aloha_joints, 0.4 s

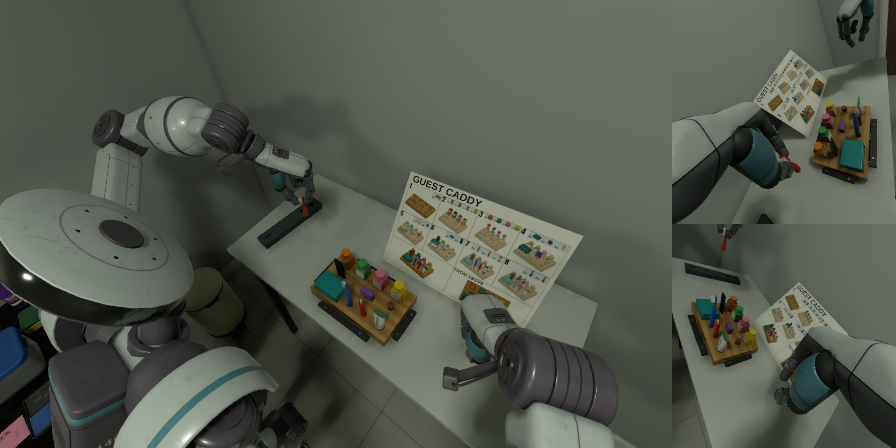R joints 87 114 -38 126 120 -57 -16, 494 -456 1031, 1 0 -100, 83 56 0, 4, tips 21 41 153, 24 76 155, 9 54 93. L joints 152 53 -86 129 97 -66 35, 565 50 1088, 1 -2 -100, -69 72 -2, 0, tips 22 -44 152, 24 -72 154, 9 -54 80. Torso joints 278. Camera 221 -454 1634, 45 50 -74, 63 -76 -13
[2.656, 0.923, -1.510, 2.254, 1.685, -1.157, 0.619, 0.00, 0.022, -0.044, 0.152, 0.024, -0.072, 0.154, 0.009, -0.054, 0.080, 1.511, 1.988, -0.658, 2.207, 2.102, -0.992, -0.285, 0.04, 0.021, 0.041, 0.153, 0.024, 0.076, 0.155, 0.009, 0.054, 0.093, 0.278]

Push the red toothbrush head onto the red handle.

[2.711, 0.578, -1.477, 2.300, 1.471, -1.423, 1.405, 0.00, 0.023, -0.055, 0.149, 0.026, -0.062, 0.151, 0.009, -0.055, 0.079, 1.515, 1.991, -0.663, 2.209, 2.105, -0.988, -0.288, 0.03, 0.021, 0.040, 0.153, 0.023, 0.076, 0.155, 0.009, 0.054, 0.092, 0.279]
